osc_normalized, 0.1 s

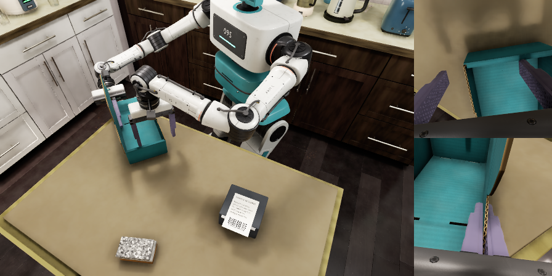R 596 -104 887, 13 88 -46, 99 -15 -1, 2. L 508 93 945, 0 -4 -100, 99 -16 1, 114. Base. Camera 675 717 1632, -35 -57 -75, -85 52 0

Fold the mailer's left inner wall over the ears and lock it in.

[0.000, 0.000, 0.000, 0.000, 0.000, 0.000, 0.98, -0.002, 0.002, -0.015, 0.000, 0.000, 0.000, -0.79, 0.000, 0.000, 0.000]
